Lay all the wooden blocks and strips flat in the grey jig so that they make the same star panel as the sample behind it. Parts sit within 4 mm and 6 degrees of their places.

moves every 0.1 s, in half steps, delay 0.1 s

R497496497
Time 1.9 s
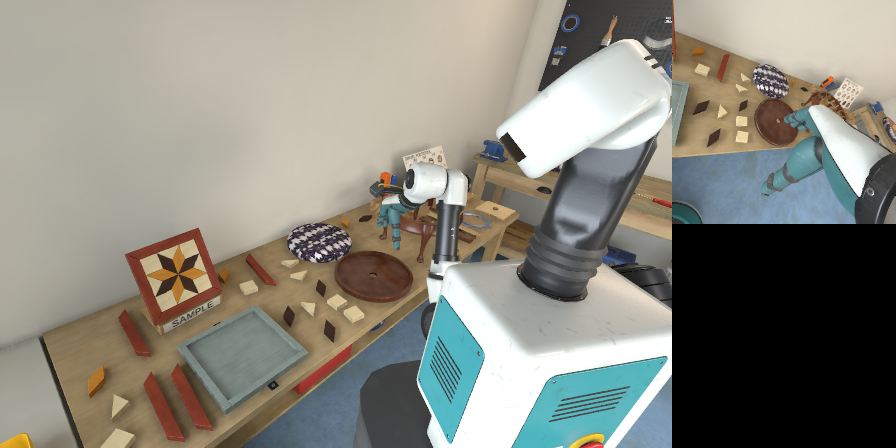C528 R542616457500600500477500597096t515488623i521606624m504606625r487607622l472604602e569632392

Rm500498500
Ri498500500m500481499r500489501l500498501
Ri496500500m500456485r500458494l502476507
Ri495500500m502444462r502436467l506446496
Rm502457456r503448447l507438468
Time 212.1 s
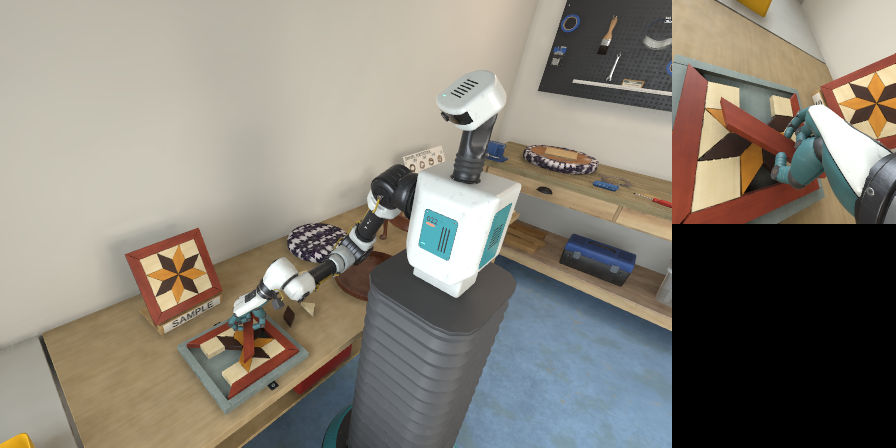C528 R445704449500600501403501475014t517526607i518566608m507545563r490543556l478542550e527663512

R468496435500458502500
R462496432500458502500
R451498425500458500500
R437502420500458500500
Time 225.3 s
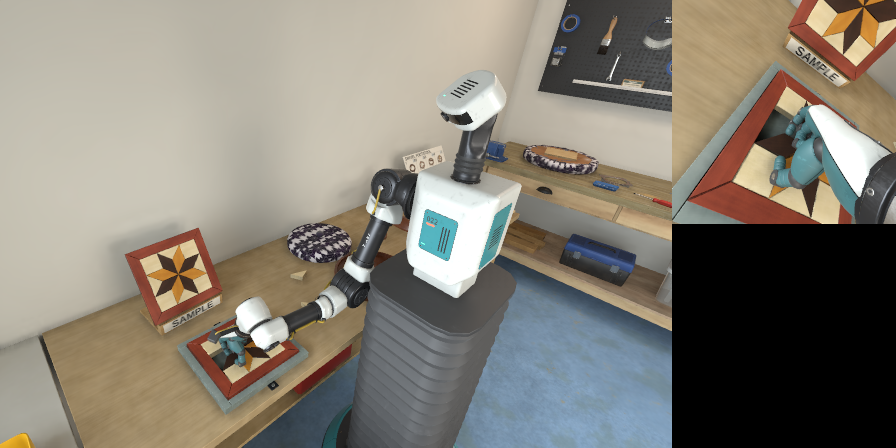C528 R440713430507598483429517569023t517521607i517573608m507543574r490540566l478539559e522669465

hold
R502488500
R502480500
R502470498
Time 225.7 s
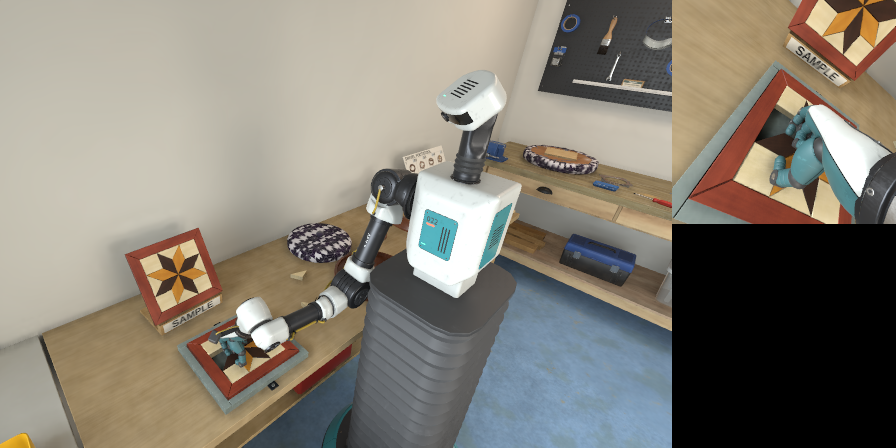C528 R440713430507598483429517569023t517521607i517573608m507543574r490540566l478539559e522669465

R502466500502498500500t500498500i500501500
R499464506502494500500
R497466514504486502500
R492458521504476502500
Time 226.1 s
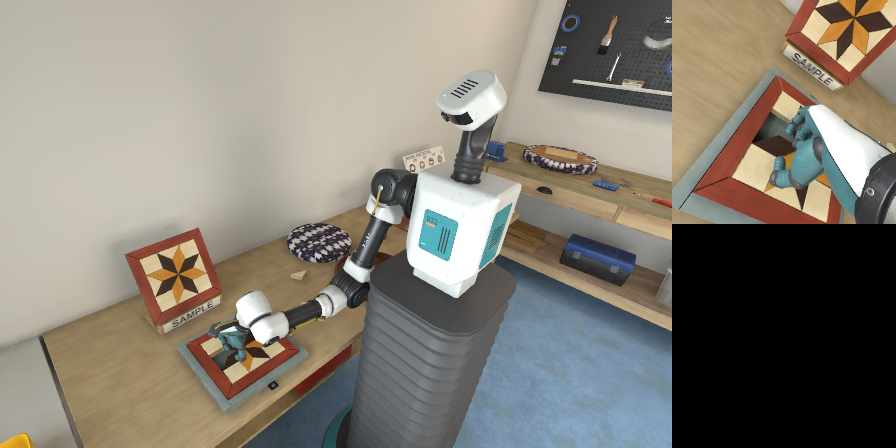C528 R440707430507598483428516568024t517520607i517574608m507543574r490540566l478539559e521669465

R491448527506468503500
R491442531508466505500
R491440533508464505500
R489440533506464505500
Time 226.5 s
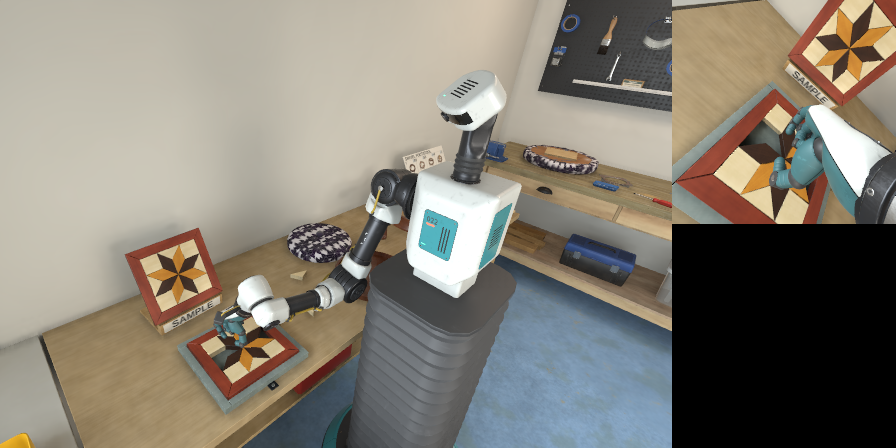C528 R438698435508599488416513553025t517519607i517574608m507543574r490540566l478539559e519669472

R489440531506464505500
R491440531506464505500
R491440533505464507500
R489440533505464507500
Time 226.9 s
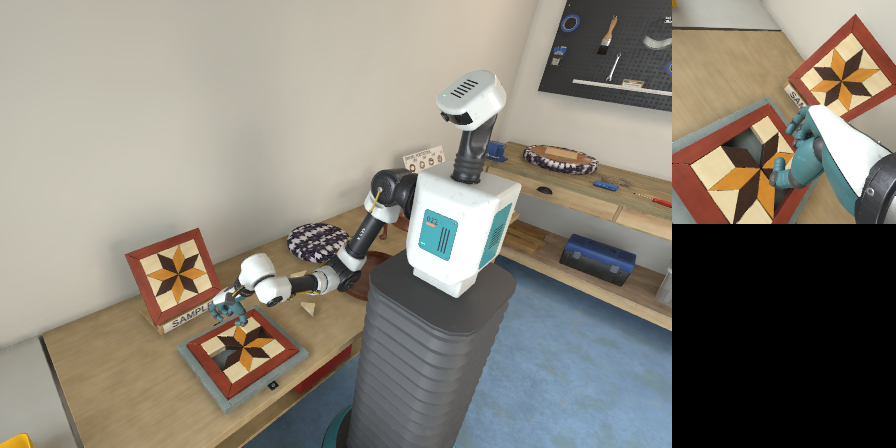C528 R436687442507600494406508532025t517519607i517574608m507543574r490540566l478539559e515667483

R489440533505464507500
R489440531503464506500
R491442529503466506500
R494450524502470504500
